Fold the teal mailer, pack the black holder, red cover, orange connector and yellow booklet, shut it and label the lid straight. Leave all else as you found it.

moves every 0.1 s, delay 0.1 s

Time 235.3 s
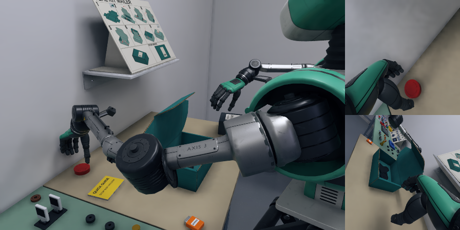C522 R556590493468595498426473438076t515501625i521592626m504593626r487593622l472594608e668546489 L419615439500600500574501433077t515499624i521407625m504407625r488408621l472406608e488568354

L498511503500485500500r499498500
L497520503500479499500
L496525503499478499500m498497499r500500501
L495526501499483499500
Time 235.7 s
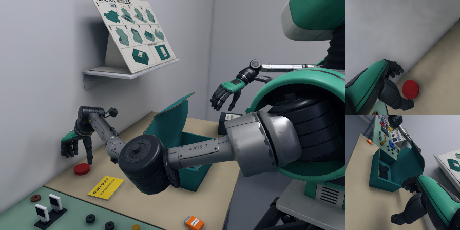C522 R556590493468595498426473439076t515501625i521592626m504593626r487593622l472594608e668546489 L420618440499600501584502445076t515499624i521407625m505409626r487406621l472406608e489570356

L496522500499491498500
L495516499r500501500
Lm499494499
Lm499494499
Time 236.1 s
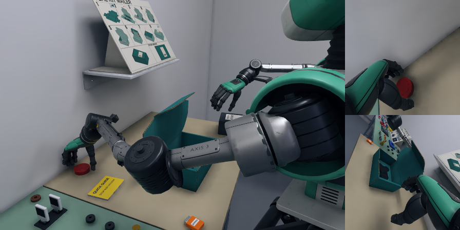C522 R556590493468595498426473439076t515501625i521592626m504593626r487593622l472594608e668546489 L420626441498600501591502458075t515499624i521407625m504410625r487407622l472406608e490573359

Lm499493499
hold
Lt500497500i500504500m500500499r500502500l500503501
L495502498t500492500i500510500m500508500r500508500l500508502
L495501498t500488500i500513500m500512500r500512500l500512501
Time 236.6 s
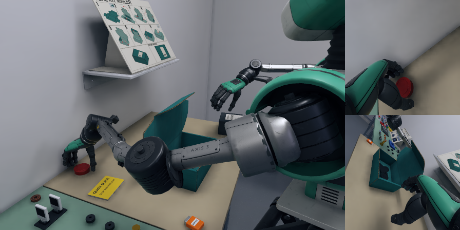C522 R556590493468595498426473439076t515501625i521592626m504593626r487593622l472594608e668546489 L420626441498600501591503458072t515497624i521410625m504411625r487409622l473409609e490573359

L497500499t500488500i500513500m500512500r500512500l500509500
Lt500489500i500511500m500510500r500512500l500506499
Lt500502500i500505500m500499500r500505500l500501499
Lt500497500i500501500m500501499r500505500l500504500
